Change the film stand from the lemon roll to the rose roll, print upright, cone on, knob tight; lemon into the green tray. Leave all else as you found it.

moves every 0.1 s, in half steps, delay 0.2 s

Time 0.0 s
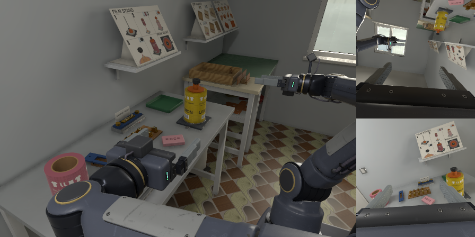C529 R571568453413507548549520585110e611545350 L495566352545507589411509544110e536543266

hold
R500494500 L500494500
R500482500e500484500 L500482500e500484500
R503468499e500466500 L503468499e500466500
R503456499e500458500 L503456499e500458500
R501450498e499460497 L502450501e503458499
R500452500e499460497 L502450501e503460499
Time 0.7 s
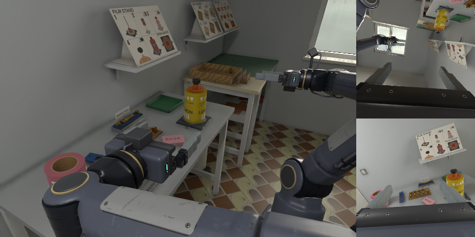C529 R572563453413507548549520585110e611542350 L495561352545507589411509544110e537540266

R502458501e500460500 L500456500e500460500
R502460501e502460501 L500460500e500460500
R503460499e500460500 L502460501e500460500
R501460498e500460500 L503460499e500460500
R500462500e500460500 L503462499e500460500
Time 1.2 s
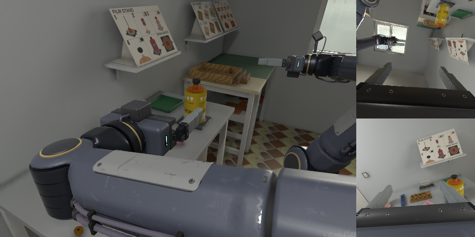C529 R571551453413507548549520585110e611531350 L495548352545507589411509544110e537528265

R500468500e501460503 L500470500e497460501
R502484501e501470503 L500484500e497472501
hold
hold
hold
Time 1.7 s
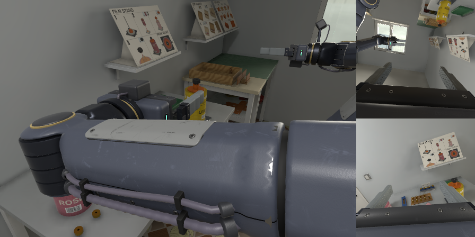C529 R571544453413507548549520585110e611520350 L495541352545507589411509544110e536518266

hold
hold
B501498500
B503493499
B506486497
B510479496
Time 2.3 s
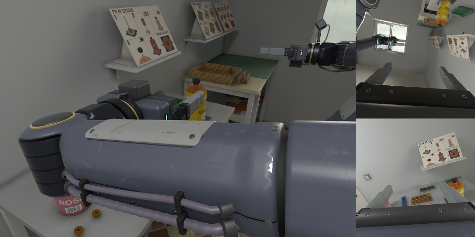C529 R571543453413507548549520585110e611520351 L495541352545507589411509544110e536518266

B513473495
B515468494
B517463494
B520457493
B522452491
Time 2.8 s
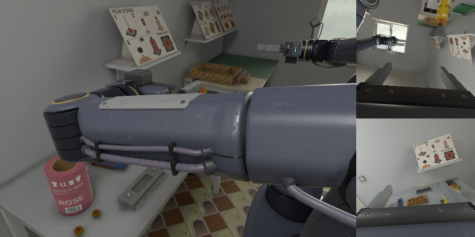C529 R573543467414507550550520584110e611520364 L495541367546507588412509546110e535518280

B524447490
B526444490
B527442490
B529437489
B529437489
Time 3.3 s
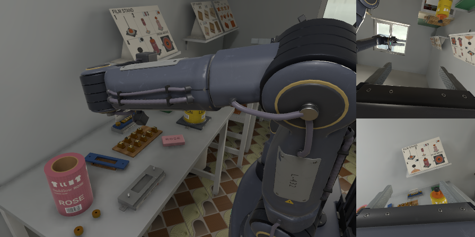C529 R577544498415507553553520583110e611520392 L495541400549507587413509549110e532518311

B529436488
B530434488
B530434488
B530435489
B528439489
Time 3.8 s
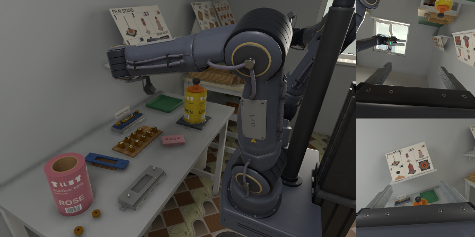C529 R583543536418507556556520580110e612520430 L497541442553507584415509552110e531518352

R501496492 B528440489
B526443489
B524447491
B523449491
B521455492
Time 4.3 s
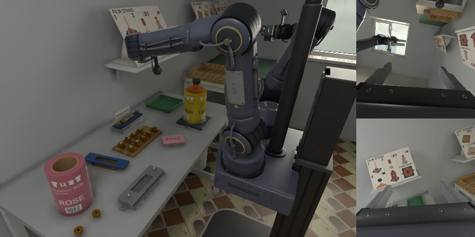C529 R590544574420507560560520578110e615520466 L501541484557507582418509556110e530518392

B519461493
B516466494
B513471495
B510478496
B508483497
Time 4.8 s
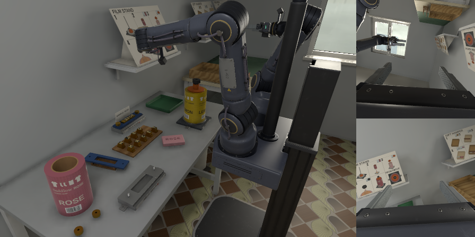C529 R597543600422507562562520576110e619520491 L505541512559507580419509558110e531518420

B505490498
hold
hold
hold
hold
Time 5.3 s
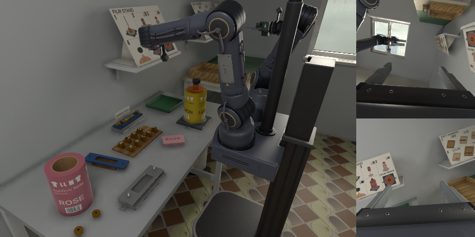C529 R599544609422507563563520575110e620520500 L506541522560507580420509559110e532518429

hold
hold
R496502499498498499500
R487510499494492498500
R474520501491486496500e520496516
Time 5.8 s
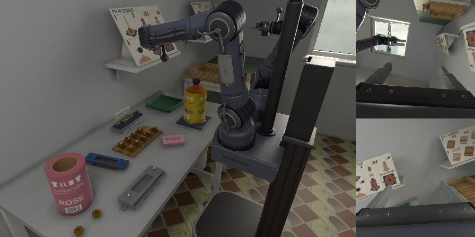C529 R599543608422507563563520575110e620520499 L506541521560507580420509559110e532518429

R462530498485480494500e530496522
R449540494480472490500e535496532
R438548489477466487500e539494543
R428554481477462483500e540494552
R421560470474456477500e539494562
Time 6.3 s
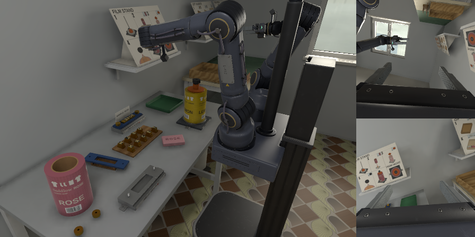C529 R590550607414518548551526582110e626519505 L506541521560507580420509559110e532518429

R419564461474452473500e537496572
R421566453476450467500e530496580
R422568445477448464500e519498586
R427568438483448459500e507500588
R433566434491446456500e496500590
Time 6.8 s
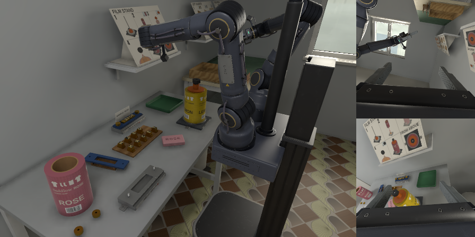C529 R569567598411545502522538590110e635518523 L506541521560507580420509559110e532518429

R441558435498448454500e482500587
R447554437504450455500e470500580
R450548440513452456500e458502572
R452542446519456460500e449502562
R454534453526460465500
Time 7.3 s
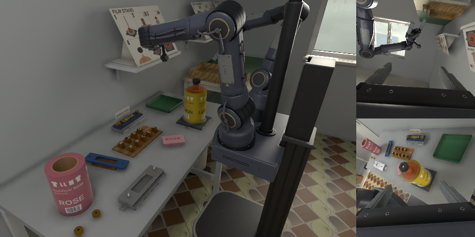C529 R551585581447576462493541591110e632518547 L506541521560507580420509559110e532518429

R452528456529460468500
R452520458531464475500
R453514461532470482500e439498515
R457508462530474488500e441498503
R460504465529476492500
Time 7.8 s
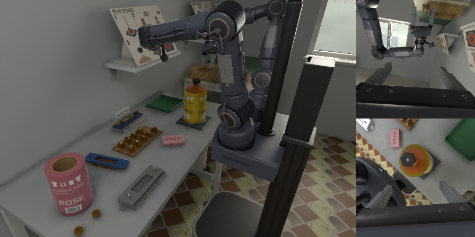C529 R537594568489595471468524592110e616519561 L506541522560507580420509559110e532518429

R464504471526480495500
R468500473520484497500
R476500478513490499500
R486498486510494502500
R495498492
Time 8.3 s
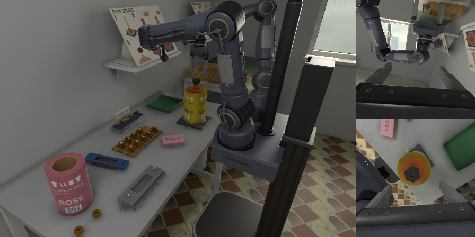C529 R526596559500600495451504587110e602518560 L506541521560507580420509559110e532518429

R501498496502498501500
hold
hold
hold
hold
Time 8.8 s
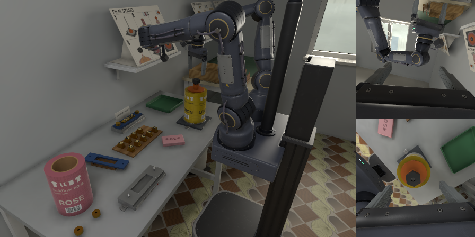C529 R524595557500600500448500585110e600518560 L506541521560507580420509559110e532518429

hold
R504498500
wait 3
R502518494500500500460
R502540490500500500460
R502548490500500500460
R502548494
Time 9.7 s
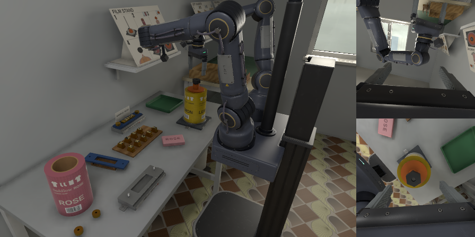C529 R524597557500600500448500585110e600518560 L506541521560507580420509559110e532518429

R503544497500500500462
R503536499
R502518501
hold
hold
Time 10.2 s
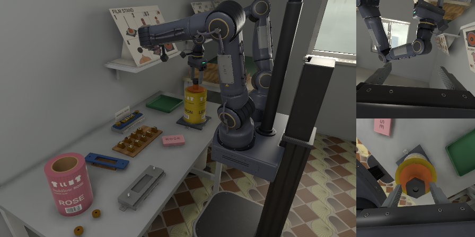C529 R524609555500600500448500585062e596519560 L506541521560507580420509559110e532518429

R503498499499500502460
R503500499500500500460
R503500499500500500460
R502500501500500500490
R502500501500500500490
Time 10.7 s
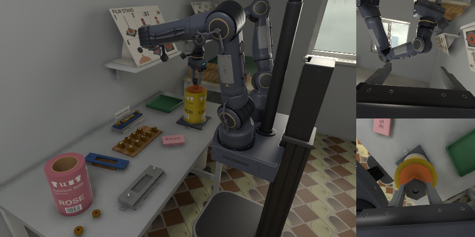C529 R524610556500600500448500585045e595519560 L506541521560507580420509559110e532518429

R502500501500500500490
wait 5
R502500501500490500500
R502500501500478500500
R502500501500464500500
R502500501500448500500
R502500501500422500500
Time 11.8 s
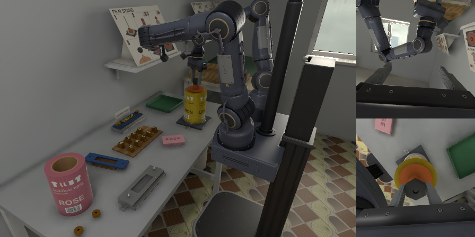C529 R524610556500600500442500581045e595519561 L506541521560507580420509559110e532518429

R502500501499400502500
R502500501499390502500
R502500501500390500500
R500500500500394500500
R500500500500392500500
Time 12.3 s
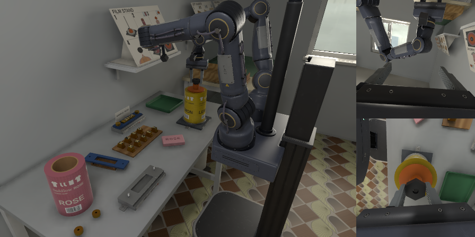C529 R524610555500600500402500519043e596520563 L506541521560507580420509559110e532518429

R500500500498392499500
R500500500498390499500
R500500500500392500500
R500500500500390500500
R500500500498390499500e498510523
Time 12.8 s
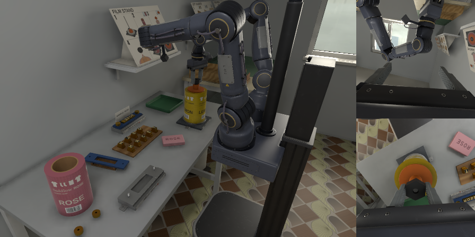C529 R525610556500600500431500427043e596521566 L506541521560507580420509559110e532518429

R498500499498390499500
R498500499500392500500
R498500499499394502500
R499500497497392501500
R499500497498392499500
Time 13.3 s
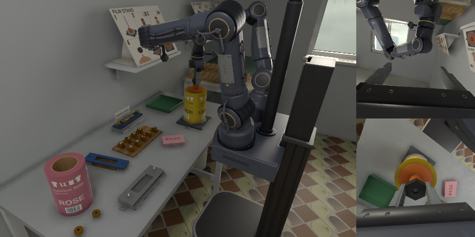C529 R525610556500600500526500404043e596523571 L506541521560507580420509559110e532518429

R499500497498392499500
R499500497498392499500e497516525
R499500497498392499500
R499500497498394499500
R501500498498390499500
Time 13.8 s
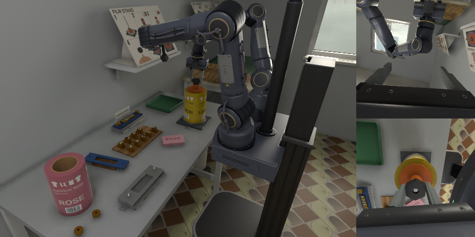C529 R524610556500600501596500472043e596526576 L506541521560507580420509559110e532518429

R501500496498390499500
R501500496498392499500e495522530
R501500496498394499500
R501500496498390499500
R501500498498394499500
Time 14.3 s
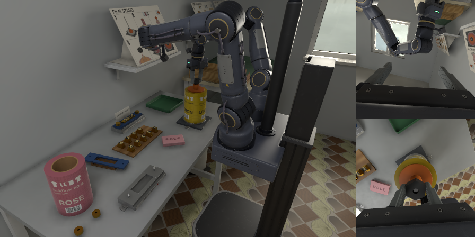C529 R524610556500600500575500566043e595530582 L506541521560507580420509559110e532518429

R503500499498414499500
R503500499500432500514
R503500499500460500500
hold
R503500499501498498500
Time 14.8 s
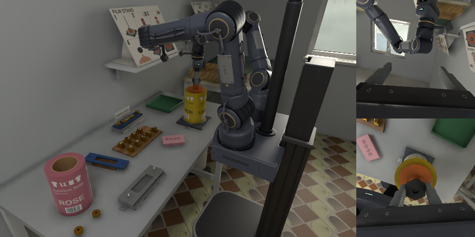C529 R524610556499600500499500600043e594535588 L506541521560507580420509559110e532518429

hold
hold
hold
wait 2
R501498498499544502500
R501498498500590500500
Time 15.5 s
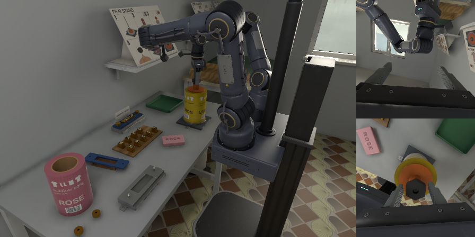C529 R524610556500600500492500600057e594536588 L506541521560507580420509559110e532518429

R503498499500604500500e504480478
R503498499500604500500
R503500499500608500500
R500498500500604500500
R503498499500606500500
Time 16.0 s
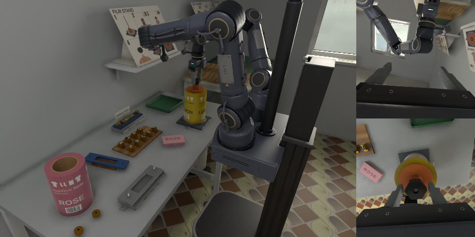C529 R524610556500600500562500579057e595532583 L506541521560507580420509559110e532518429

R503498499500604500500
R503500499500606500500
R500500500501604498500
R503498499501606498500
R503498499502606501500
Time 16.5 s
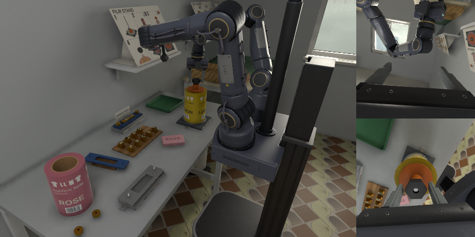C529 R524610556500600499600500491057e596527576 L506541521560507580420509559110e532518429

R503498499502608501500e501494487
R502498501500606500500
R502500501500606500500
R503500499500608500500
R503498499500604500500
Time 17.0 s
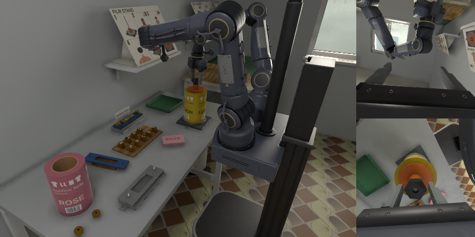C529 R524610556500600500546500411057e596524572 L506541521560507580420509559110e532518429

R501498498500606500500
R501498498500606500500
R503498499500606500500
R503500499500606500500
R502500501500604500500
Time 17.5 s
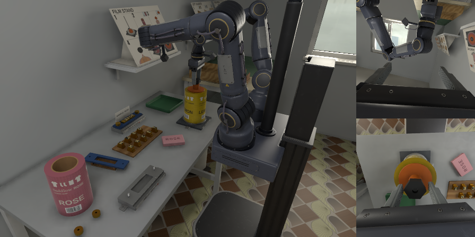C529 R524610556500600500449500414057e596522567 L506541521560507580420509559110e532518429

R502498501500604500500
R503498499500604500500
R503498499500604500500
R503498499500604500460
R501498498502588501460
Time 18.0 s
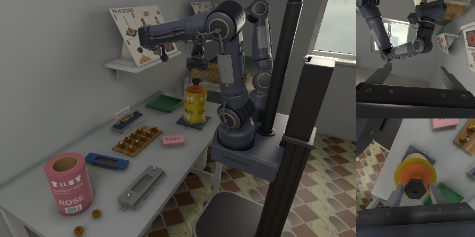C529 R524610556500600500400500497057e596520563 L506541521560507580420509559110e532518429

R501500498500562500460
R503500499500536500500
R502500501500504500460e499502508
R502500501500456500490
R502500501500414500490
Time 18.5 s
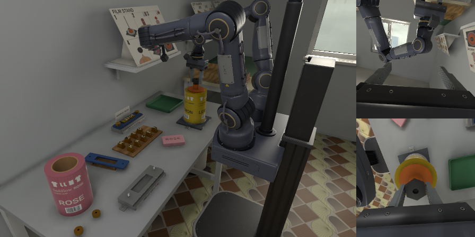C529 R524610555500600500422500562045e596519561 L506541521560507580420509559110e532518429

R502498501500394500490
R502500501499394502500
R500500500499394502500
R500500500500394500500
R500500500499396502500
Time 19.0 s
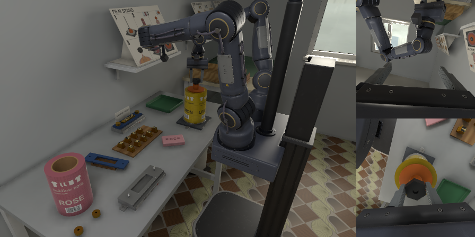C529 R524610555500600500400500494044e596520564 L506541521560507580420509559110e532518429

R500500500499396502500
R500500500499394502500
R500500500499392502500
R500500500500394500500
R498500499500392500500e498512523
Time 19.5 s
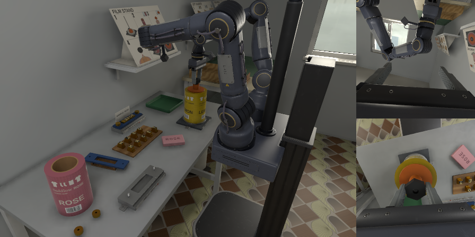C529 R525610556500600500452500412044e596522567 L506541521560507580420509559110e532518429

R498500499497396501500
R498500499497396501500
R501500498499394502500
R501500498500394500500
R501500498500394500500
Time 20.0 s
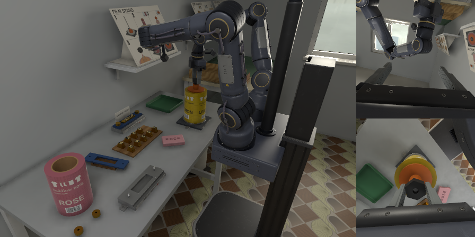C529 R525610556500600500548500412044e596524572 L506541521560507580420509559110e532518429

R501500498500394500500
R501500498498394499500
R501500498498392499500
R501500498500394500500e496518528
R501500498499394502500
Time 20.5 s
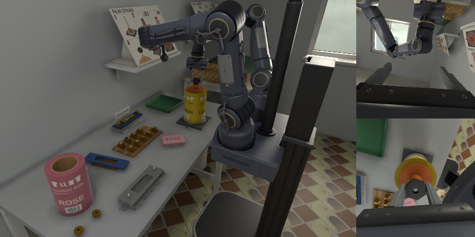C529 R524609556500600500600500493044e596527576 L506541521560507580420509559110e532518429

R501500498499396502500
R501500498500396500500
R501500498500396500500
R501500498497400501500
R501500498497412501500
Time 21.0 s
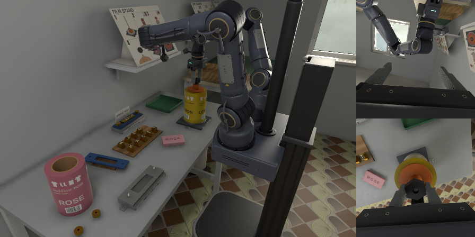C529 R524609556500600500567500575044e595531583 L506541521560507580420509559110e532518429

R501500498499434502513
R501500498500462500500
hold
hold
hold
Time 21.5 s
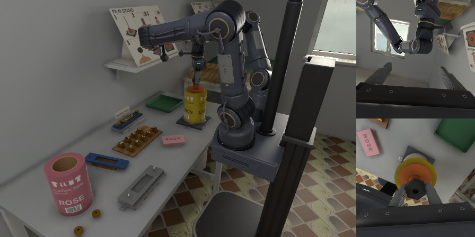C529 R524609556500600500493500600044e594536588 L506541521560507580420509559110e532518429

hold
hold
hold
hold
hold
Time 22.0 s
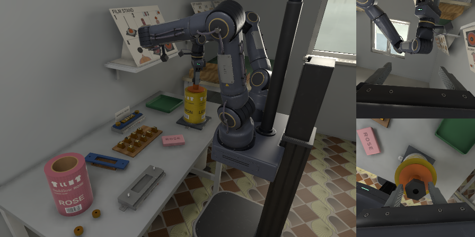C529 R524609556500600500492500600057e594536588 L506541521560507580420509559110e532518429

R503498499500542500500e504496495
R503498499500584500500
R503498499500602500500
R503498499500602500500
R503500499500602500500
R500500500500602500500
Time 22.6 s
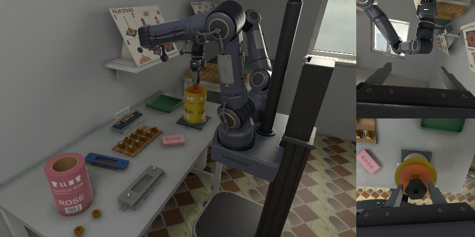C529 R524609556500600500541500591057e595533584 L506541521560507580420509559110e532518429

R502498501500600500500
R503498499502602501500
R503498497502600501500
R501498498500602500500
R502500501500602500500
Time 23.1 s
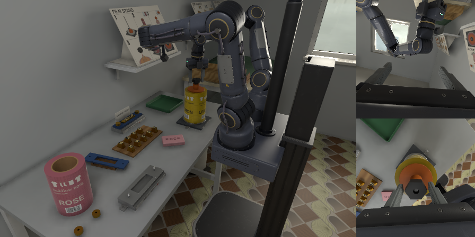C529 R524610556500600500598500518057e596528578 L506541521560507580420509559110e532518429

R502498501500602500500
R503498499500600500500e497494490
R501498498500600500500
R503500499500602500500
R503500499500600500500
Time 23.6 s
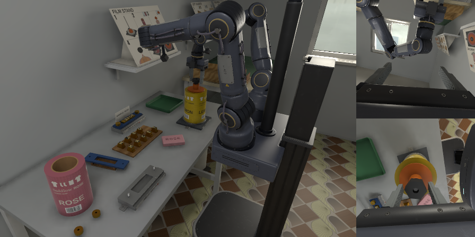C529 R524609556500600500571500430057e596525573 L506541521560507580420509559110e532518429

R503498499500600500500
R500498500500602500500
R500498500500602500500
R503500499500598500500
R503500499500600500500
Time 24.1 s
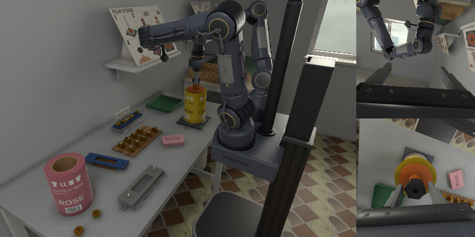C529 R524609556500600500481500402057e596522569 L506541521560507580420509559110e532518429

R503498499500600500500
R502498501500600500500
R503498499500600500500
R503498499500600500500
R503498499500596500460
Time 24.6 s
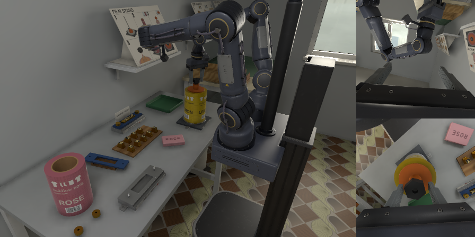C529 R524610556500600500409500459057e596521565 L506541521560507580420509559110e532518429

R503500499500584500460
R502500501500564500460e498500499
R502498501500534500460
R500498500500502500490
R500498500500454500490
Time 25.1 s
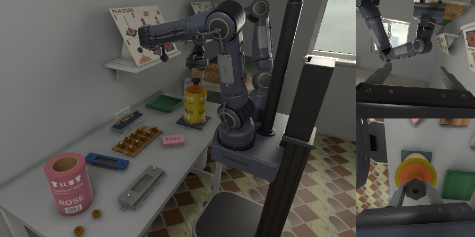C529 R524610556500600500408500539047e596520562 L506541521560507580420509559110e532518429

R500498500500412500490
R500498500499394502500
R500498500499388502500
R500498500499386502500
R500498500499388502500
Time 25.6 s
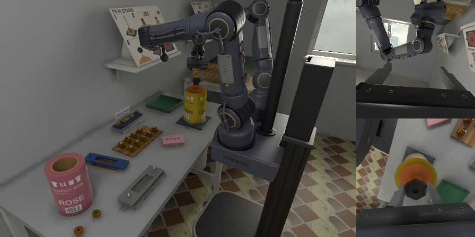C529 R524609556500600500400500491047e596520564 L506541521560507580420509559110e532518429

R500498500499390502500
R500498500499388502500
R500498500497390501500
R500498500497388501500e500512523
R501498498497388501500
